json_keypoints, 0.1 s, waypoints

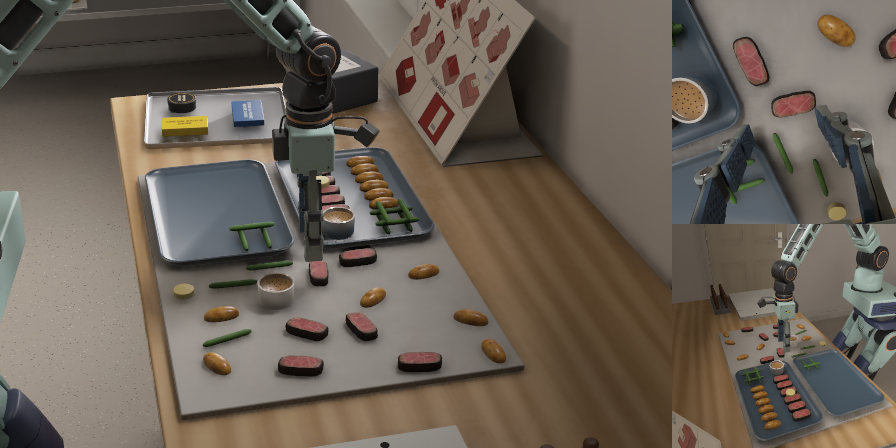R 492 220 76, 0 1 -100, 4 -100 -1, 72. Base. Camera 410 -1186 894, 7 87 -50, 100 -8 0
{"arm": {"points": [491.8, 218.8, 195.6, 490.3, 265.7, 76.0, 493.9, 173.6, 75.3]}, "base": [0.0, 0.0, 0.000]}

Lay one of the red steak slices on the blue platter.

{"arm": {"points": [503.2, 204.0, 194.5, 502.6, 250.9, 74.9, 504.5, 158.8, 74.2]}, "base": [0.4, 0.1, 0.000]}
